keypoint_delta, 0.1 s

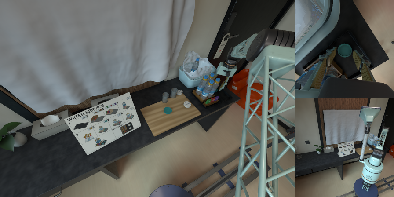R 653 775 811, 0 100 0, 92 0 -38, 77. Base. Camera 820, 0 76 65, 100 0 0

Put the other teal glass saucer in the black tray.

R500453500500500500500500500 B500500500
